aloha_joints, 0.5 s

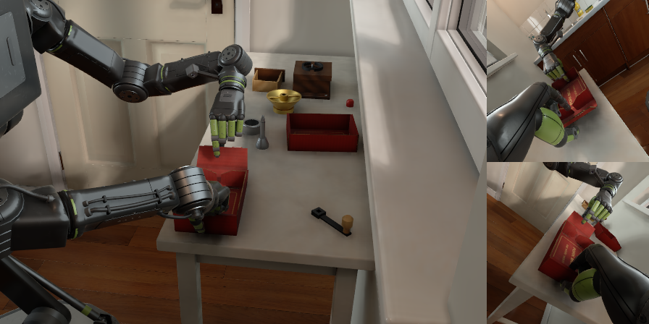R joints 67 34 -83 79 116 -52 -65, 496 -51 21, 1 20 -98, -2 98 20, 0, tips 16 39 123, 16 55 124, 7 46 62, -10 43 56, -22 42 51. L joints 35 31 -16 82 89 -92 -67, 482 181 63, 0 -30 -95, -3 95 -30, 18, tips 15 -23 124, 15 -70 125, 6 -43 73, -10 -40 65, -22 -39 59. Torso joints 391. Base. Camera 720 -895 663, -14 85 -50, 99 17 0
[0.608, 0.535, -0.274, 1.437, 1.560, -1.612, -1.168, 0.19, 0.015, -0.023, 0.124, 0.015, -0.070, 0.125, 0.006, -0.043, 0.073, -0.010, -0.040, 0.065, -0.022, -0.039, 0.059, 1.172, 0.595, -1.444, 1.373, 2.017, -0.900, -1.139, 0.00, 0.016, 0.039, 0.123, 0.016, 0.055, 0.124, 0.007, 0.046, 0.062, -0.010, 0.043, 0.056, -0.022, 0.042, 0.051, 0.391, 0.000, 0.000, 0.000]

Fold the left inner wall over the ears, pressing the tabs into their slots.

[0.572, 0.467, -0.241, 1.416, 1.613, -1.561, -1.201, 0.24, 0.015, -0.020, 0.124, 0.016, -0.073, 0.126, 0.006, -0.043, 0.075, -0.010, -0.040, 0.065, -0.021, -0.039, 0.060, 1.157, 0.587, -1.450, 1.356, 2.015, -0.900, -1.150, 0.00, 0.017, 0.053, 0.118, 0.018, 0.043, 0.119, 0.007, 0.045, 0.063, -0.010, 0.043, 0.056, -0.022, 0.042, 0.051, 0.391, 0.000, 0.000, 0.000]
